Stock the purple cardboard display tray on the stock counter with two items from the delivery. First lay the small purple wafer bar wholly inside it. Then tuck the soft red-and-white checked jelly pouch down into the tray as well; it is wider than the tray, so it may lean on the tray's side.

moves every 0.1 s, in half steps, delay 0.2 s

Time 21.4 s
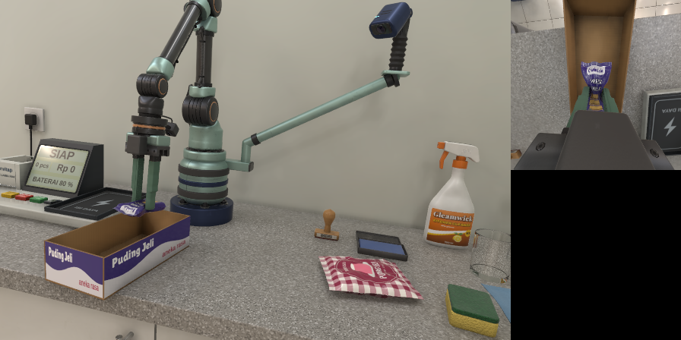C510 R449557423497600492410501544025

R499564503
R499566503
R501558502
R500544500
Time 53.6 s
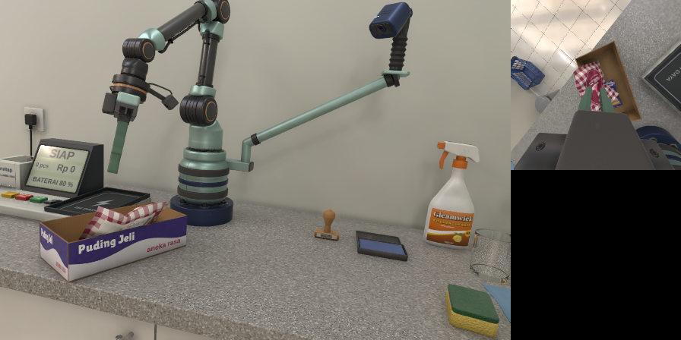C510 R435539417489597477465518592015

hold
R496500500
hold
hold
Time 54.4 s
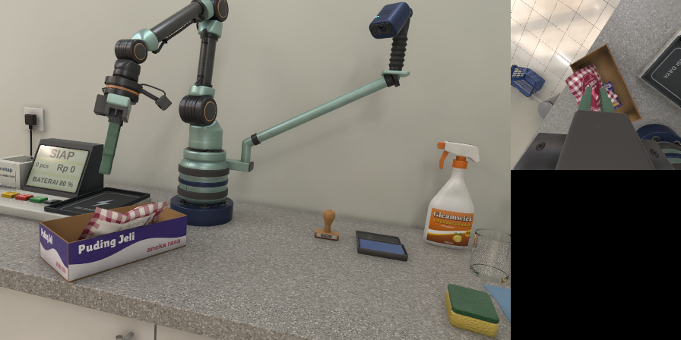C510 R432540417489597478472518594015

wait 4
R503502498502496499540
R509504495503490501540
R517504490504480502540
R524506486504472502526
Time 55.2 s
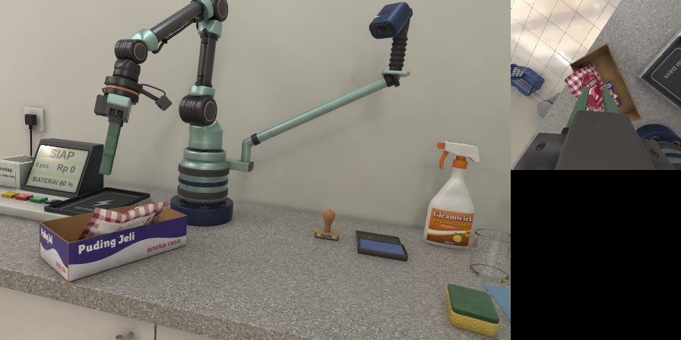C510 R432540417489597479471517594040

R528508484506468503500
R531508482506466503500
R533508481506464503500
R534508483506462503500
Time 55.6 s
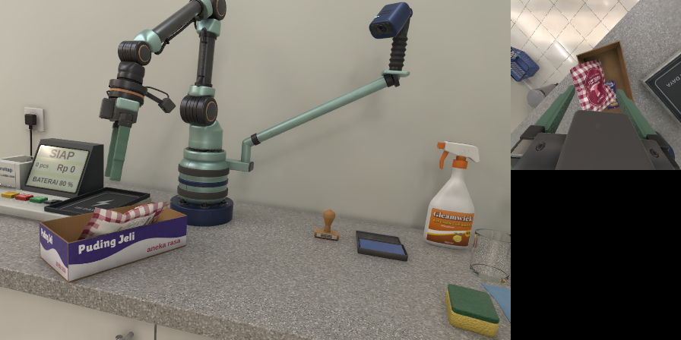C510 R437542414491598481452513587080

R534514483506464503500
R531522482504466502500
R522542487504476502500
R510560494
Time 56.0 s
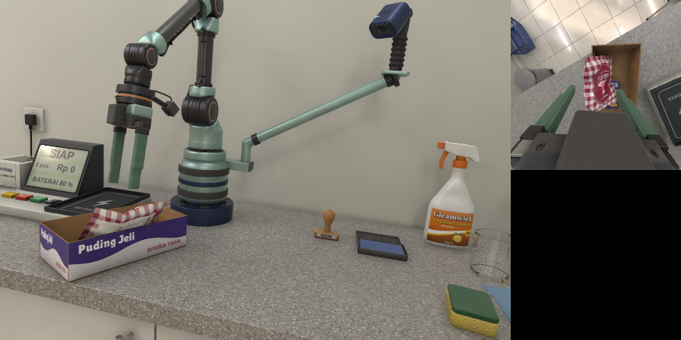C510 R444545410494598483429508570080

R503564498500498500500
R502554499
R503542501
R500534500500500500475
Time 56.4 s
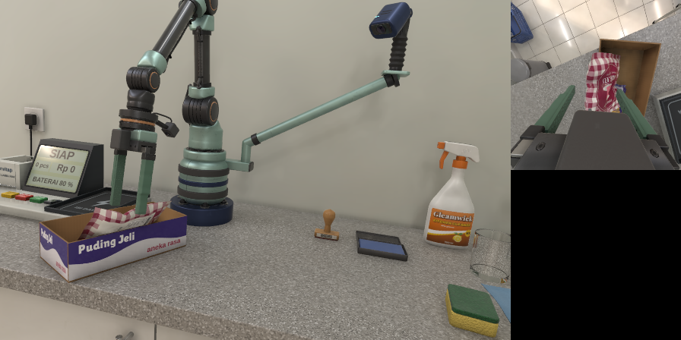C510 R446556410495599484425507566080

R498520501
R495506503500500500460
R494500506500500500460
R494500506500500500473
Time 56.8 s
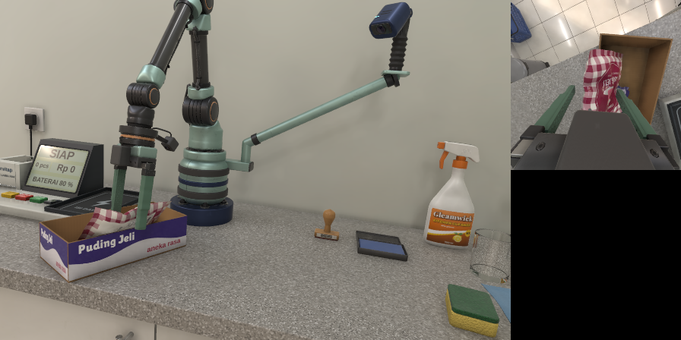C510 R445562410495599484425507566051

hold
hold
R498500501500500500490
hold
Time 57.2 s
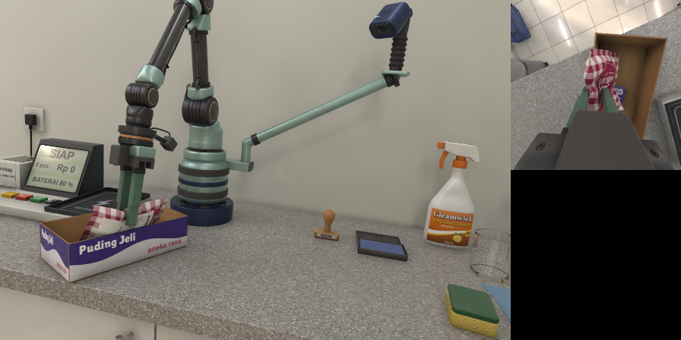C510 R445562411495599484425507566025

hold
hold
hold
hold
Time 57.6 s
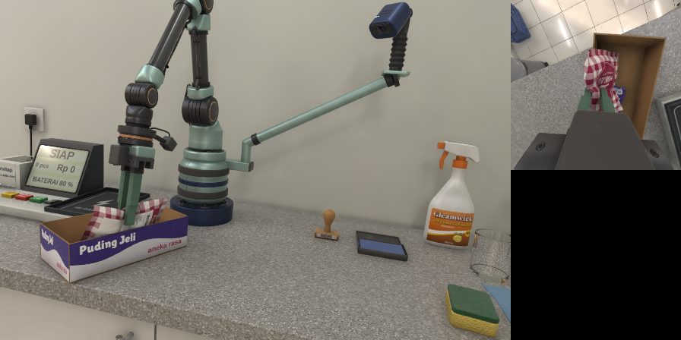C510 R444562411495599484425507566016

hold
hold
hold
hold
hold
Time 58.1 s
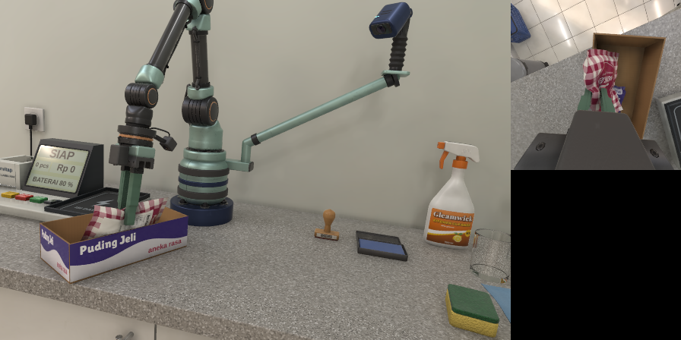C510 R444562411495599484425507566016

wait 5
R500498500
R499488503
R498478504
R492468507
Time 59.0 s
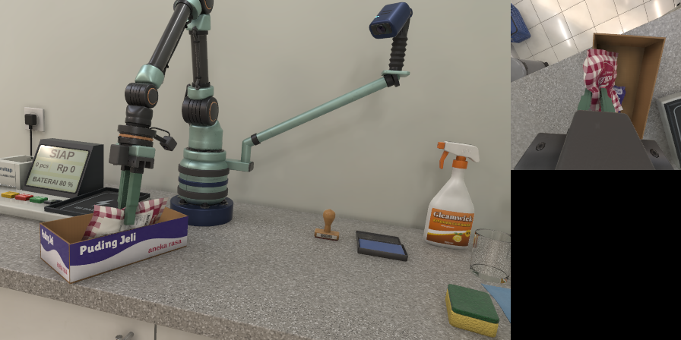C510 R444561411495599484425507566016

R487462510
R478466518501500502500
R470478524
R467488531501500502500
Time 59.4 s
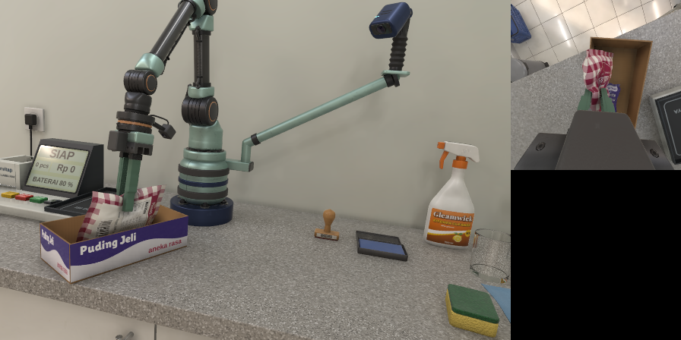C510 R442554413494599484425506566016

R465496532501500502500
R468498525501500502500
R476500519501500502500
hold
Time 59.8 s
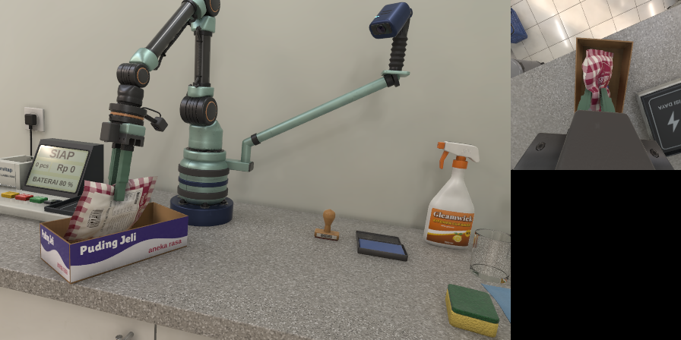C510 R436552419493599485425504566016

hold
hold
R500500500
hold
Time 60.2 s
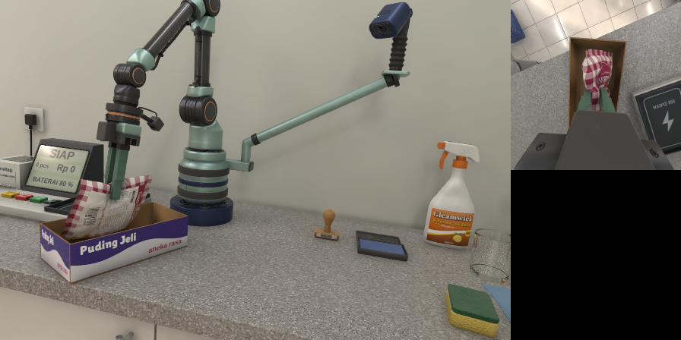C510 R434553420492599485425504566016

hold
hold
hold
hold
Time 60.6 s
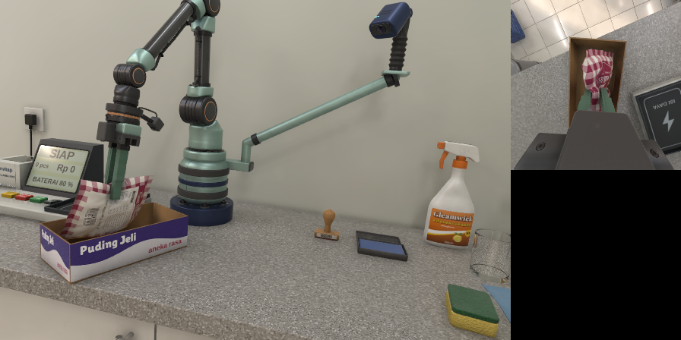C510 R434553420492599485425504566016

hold
hold
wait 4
R500502500500500500497
R498512501500500500496
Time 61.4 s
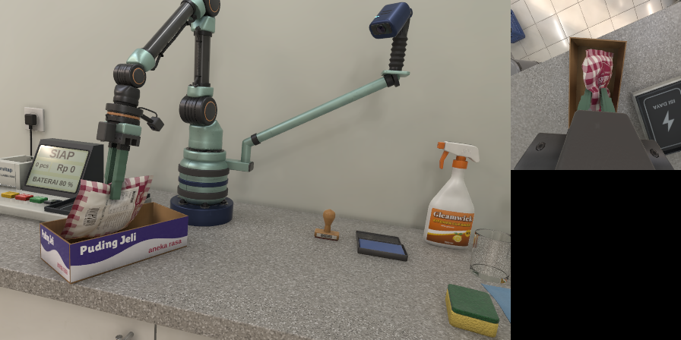C510 R434553420492599485425504566016

R498524501
R498536501
R501542497
R506544494
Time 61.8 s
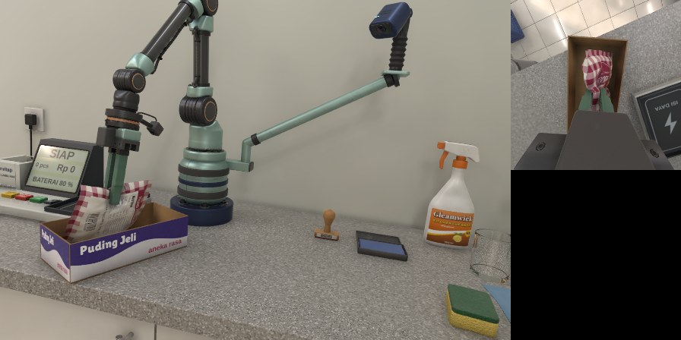C510 R434557420492599485425504566013

R512540488497500499500
R519536484
R521532481
R525528479499498498500
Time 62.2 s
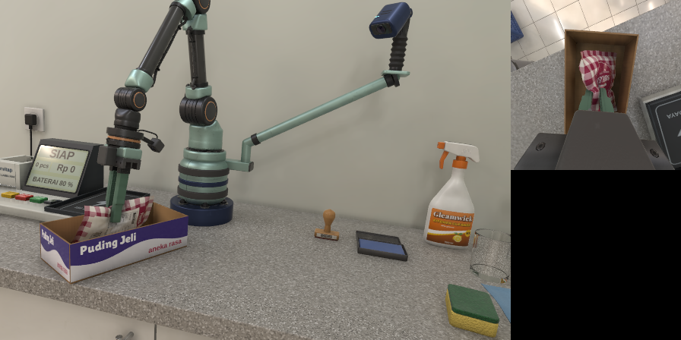C510 R436566418492598484425505566013

R525524479499494498500
R527516479500490500500
R529508478500484500500
R531502477501482502500
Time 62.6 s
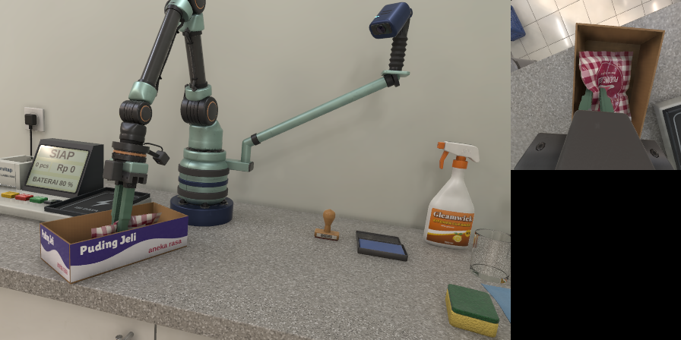C510 R440570414493598484423506564013

R531500477501480502500
R531500477501480502500
R529500478498482501500
R521500488498490501500
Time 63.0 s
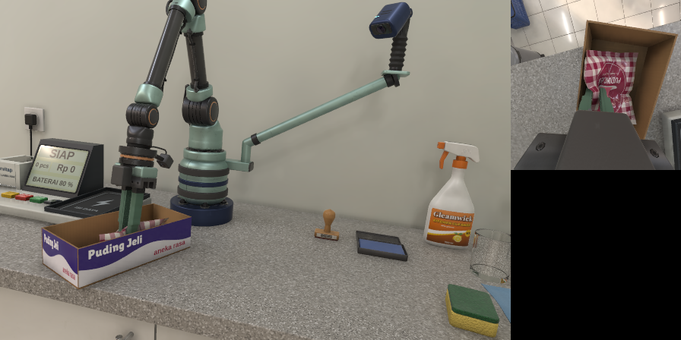C510 R447571409495599484415504552013

hold
hold
R500500500
hold
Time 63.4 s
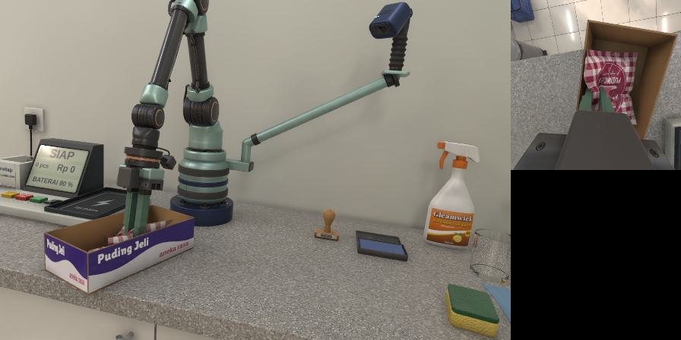C510 R449571408495598483412504548013

hold
R509500495500496500500
R516500491500492500500
R513500490500492500500
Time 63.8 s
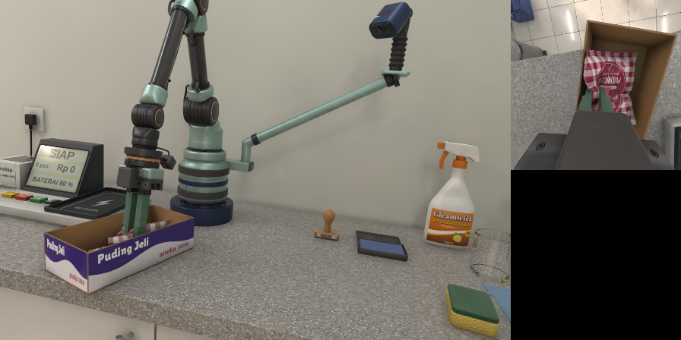C510 R449571408496598483412504547013

hold
hold
R503500501
hold
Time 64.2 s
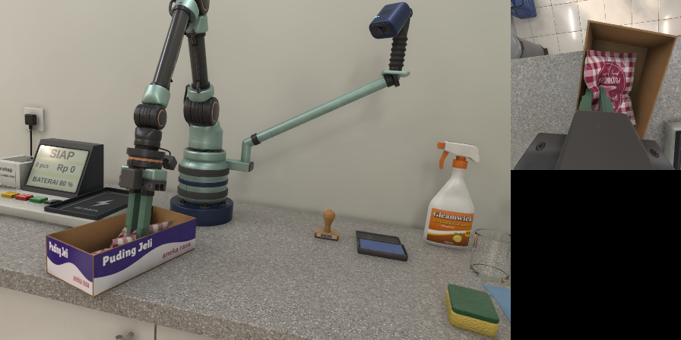C510 R451571406496598483410504544013

hold
hold
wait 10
R493500504500504500514
R486498508500506500531
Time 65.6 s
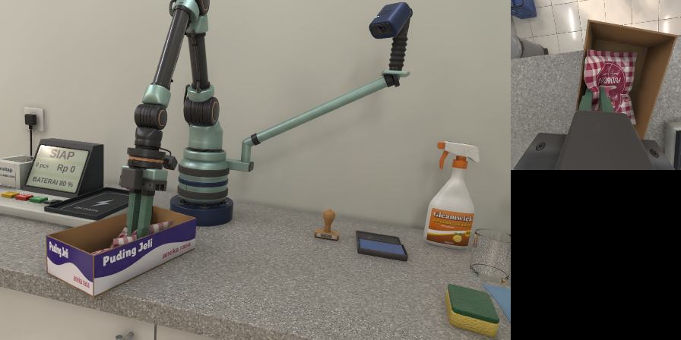C510 R451571407496598483410504544013

R481498511500508500500
R481496511500506500500
R488486507500504500500
R495474503
